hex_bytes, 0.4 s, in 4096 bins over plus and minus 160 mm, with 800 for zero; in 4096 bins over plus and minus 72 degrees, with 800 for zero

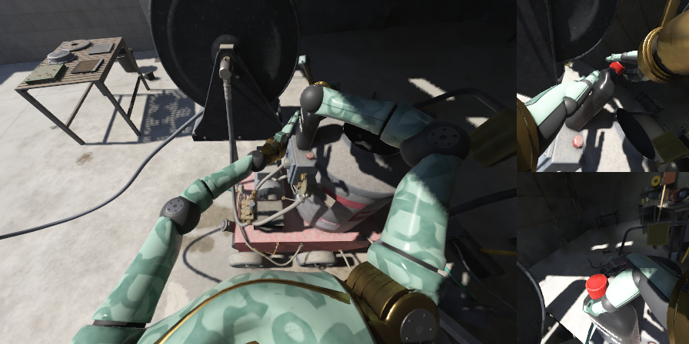R 181 285 508, -16 50 85, 98 0 19, 59, tips 12 3 105, 17 75 105, 3 75 105. L 157 352 395, 99 7 12, 12 -8 -99, 24, tips 47 -87 62, 22 -120 81, 3 -129 86. Head -14 54. Camera 1340, 0 82 58, 100 0 0

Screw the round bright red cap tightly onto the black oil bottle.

80180981B87A8087BC9628018808008027877FF8017578007F084978A7FF800800B27800800800800800800800800800800800
